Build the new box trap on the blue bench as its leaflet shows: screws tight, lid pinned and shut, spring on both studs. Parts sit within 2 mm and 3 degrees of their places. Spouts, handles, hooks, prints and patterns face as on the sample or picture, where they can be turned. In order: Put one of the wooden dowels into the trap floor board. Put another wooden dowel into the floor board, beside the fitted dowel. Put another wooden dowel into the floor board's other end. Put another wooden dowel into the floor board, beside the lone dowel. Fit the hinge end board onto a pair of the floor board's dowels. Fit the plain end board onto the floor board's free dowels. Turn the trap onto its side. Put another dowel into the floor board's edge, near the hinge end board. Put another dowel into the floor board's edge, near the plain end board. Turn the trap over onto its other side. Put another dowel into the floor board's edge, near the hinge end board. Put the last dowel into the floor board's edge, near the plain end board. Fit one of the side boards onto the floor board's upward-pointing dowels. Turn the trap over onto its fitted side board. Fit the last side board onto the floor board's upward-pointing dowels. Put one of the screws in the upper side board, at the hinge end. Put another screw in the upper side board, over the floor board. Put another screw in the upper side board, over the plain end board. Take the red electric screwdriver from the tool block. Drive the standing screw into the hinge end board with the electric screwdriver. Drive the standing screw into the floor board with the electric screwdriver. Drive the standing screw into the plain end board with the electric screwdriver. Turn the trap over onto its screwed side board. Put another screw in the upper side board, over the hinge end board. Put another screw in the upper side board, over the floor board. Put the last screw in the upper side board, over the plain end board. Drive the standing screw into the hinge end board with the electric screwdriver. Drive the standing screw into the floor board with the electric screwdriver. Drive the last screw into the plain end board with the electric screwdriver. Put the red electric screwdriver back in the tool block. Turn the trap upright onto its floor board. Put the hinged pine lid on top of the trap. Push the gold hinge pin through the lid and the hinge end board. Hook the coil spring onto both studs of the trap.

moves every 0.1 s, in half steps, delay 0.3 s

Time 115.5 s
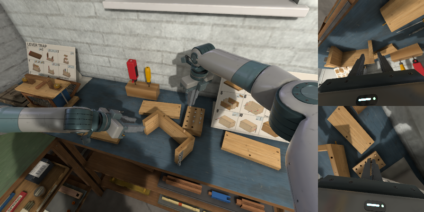C545 R528635389496599512590499544006e564558301 L470636361553571547434500576050e349585326

R408474451
R435482465
R466490480
hold
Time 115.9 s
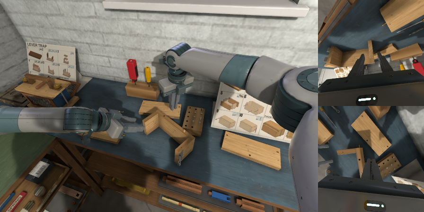C545 R506629378496599512590499544006e560550302 L470635361553571547434500576050e349585326

hold
hold
R502506493501500502500
R503514491
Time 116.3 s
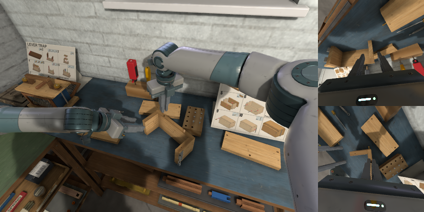C545 R498627373495599512590499544006e558548302 L470636361553571546434500576050e350585326

R504520492
R504518494
R503516497
R501512496
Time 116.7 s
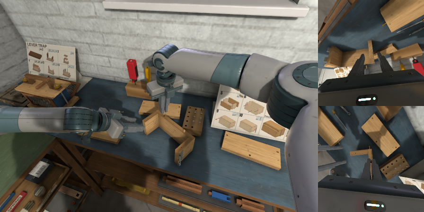C545 R497628373494599512590500544006e558549302 L470636361553571547434500576050e350585326

hold
hold
hold
R501506497
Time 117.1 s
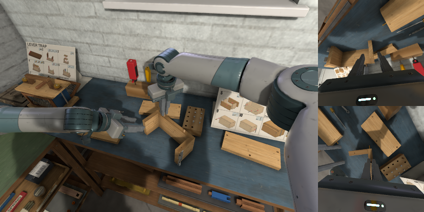C545 R498631373494599512590500544006e559551302 L470636361553571547434500576050e350585326

R501512497
R501520497
R501524496
R501528496
R501530496
R501532496
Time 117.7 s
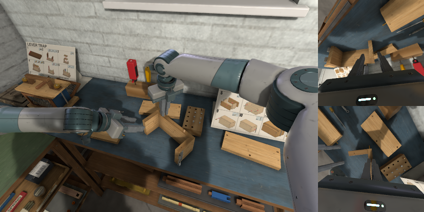C545 R498632373494599512590500544006e559552302 L470635361553571547434500576050e350585326

R501534496
hold
hold
hold
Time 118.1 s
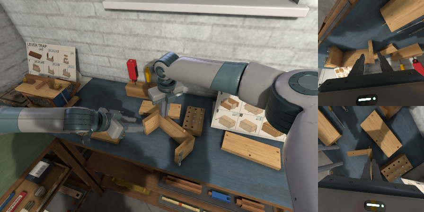C545 R498635373494599512590500544006e559553303 L470635361553571547434500576050e350585326

R501528496
R501530496
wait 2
R501522496e491508505
R501514496
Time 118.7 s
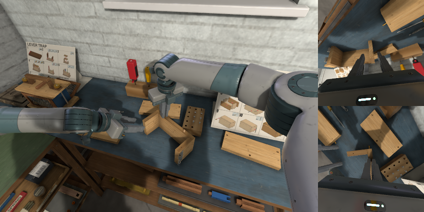C545 R498635373494599513590500544006e559554303 L470635361553571547434500576050e350585326

R501506497500500500500
R501500497
R501498497
R499498498500500500513
hold
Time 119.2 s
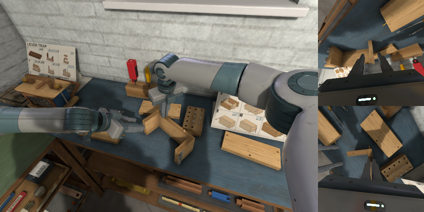C545 R498635373494599513590500544006e559553303 L470636361553571547434500576050e350585326

hold
hold
hold
hold
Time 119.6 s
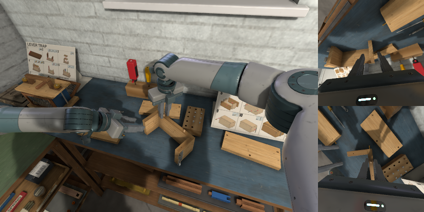C545 R498635373494599512590500544019e559553303 L470635361553571547434500576050e349585326

L505506503
L511514509
L520528516
L529538524500502500500
L535544528
L539546527
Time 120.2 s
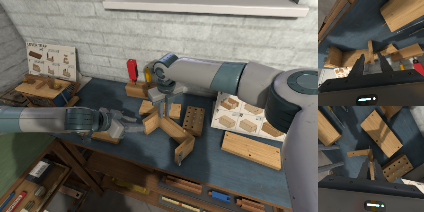C545 R497635373494599512590500544019e559553303 L471636362553571546434500575050e350586326

L537546528e542526518
L536544526e539524516
L530536521
R501498496 L524528515
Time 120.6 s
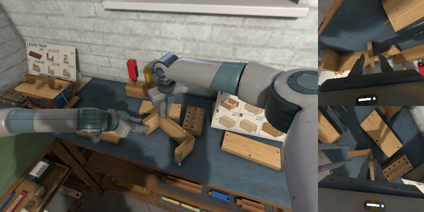C545 R498635373494599512590500544019e559553303 L476644367554571546435500576050e355590328

L514514510
hold
L502500499
L501498497500500500460
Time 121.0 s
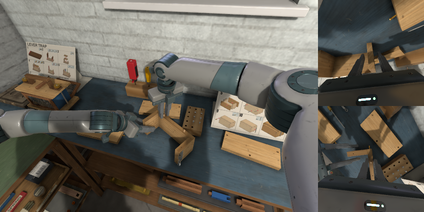C545 R498635373494599512590500544019e559553303 L481650371554571546435500576050e361594331

L501498497500500500460
L501498497500500500468
hold
hold
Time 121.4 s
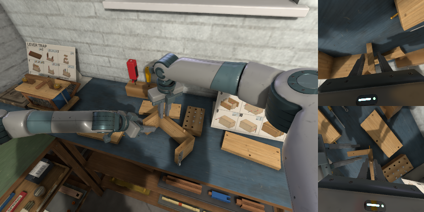C545 R497635373494599512590500544019e559553303 L482651372554571546435500576032e362594331

hold
R501486497
R503474497
R508460493
R515456487 L501496497
R533460472 L501482497
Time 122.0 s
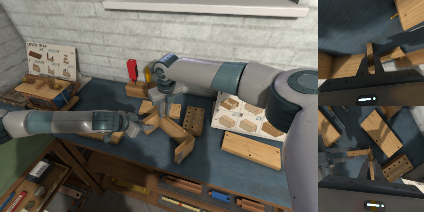C545 R498635373494599512590500544019e559553303 L482651372554571546435500576019e362594331

R552470455e560476471 L501466497
R577476434e588476456 L505444496503504501500
R597476419e607474441 L508426493508508504500
R609474409e616478430 L515416487518520515500
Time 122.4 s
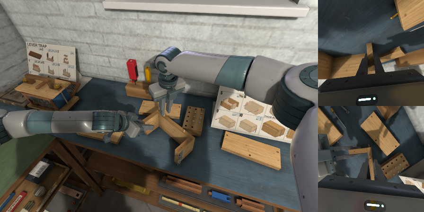C545 R500629371494599513590500544019e562549301 L481651372554571546435500576019e362594331

R616472404e618478418 L521408482529534524500
R617474402e612482414 L527404478539546533500
R616474404e610486406 L530400475542552538500
R607476411e595492411 L530396475546554542500
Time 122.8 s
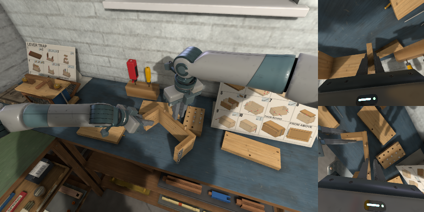C545 R514625360494599513590500544019e579544292 L482641371553571547439494579019e363588333

R594478422e583496415 L531394473544554542500
R571484440e559498436 L531396473542554545500
R547490457 L533398474542554545500
R526494477 L537410471542554545500
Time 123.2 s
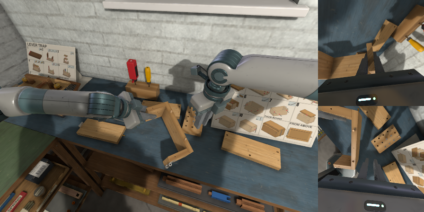C545 R533620344494599513590500544019e598541276 L487625368550571549468462587019e368574338

R511496488500500500500 L543422464541554545500e569406511
L554444454541556545500e581412509
L565462449539556548500
R499498498 L571486442539556548500
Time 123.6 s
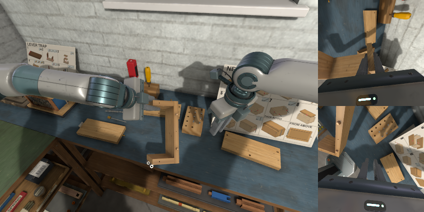C545 R543619336494599513590500544019e606540267 L492609364547571552510437577019e377557341

L571504442538554551500
L566528446537554549500
L556546454536554551500e613468498
L546568461534554552500
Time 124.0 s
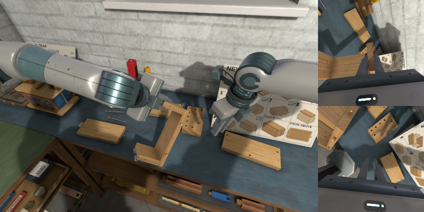C545 R544618336494599513590500544019e607540266 L503602356544571555551430550019e393542343

L537582466535556554500
L534592470535556554500
L530596471535556554500
L530594471533554554500e613506483
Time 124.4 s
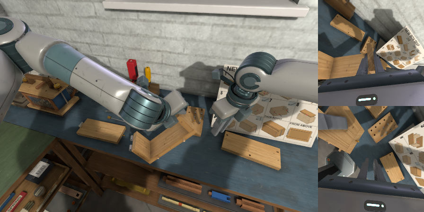C545 R544618336494599513590500544019e606540266 L513609349541571558581442514019e412536343

L528592471531552555500
L523582475527544548500
L517574482521534537500
L509564489514520523500
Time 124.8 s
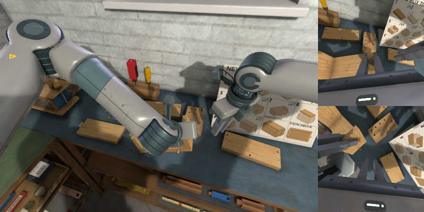C545 R544618336494599513590500544019e606540266 L519625344538571560592471475019e429538342

L502556493
L497542497
L497528497
L497514497501500502500
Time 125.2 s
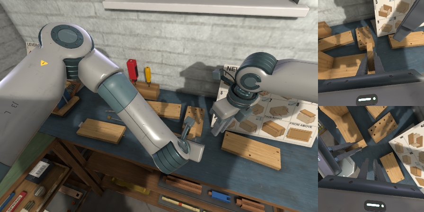C545 R544619336494599513590500544019e606540266 L523639341535571561588497453019e443541339

hold
hold
hold
hold
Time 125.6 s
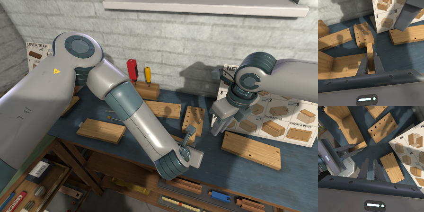C545 R544618336494599513590500544019e606540266 L523645341534571562588500452019e446546339

hold
R496498499
R494498500
hold
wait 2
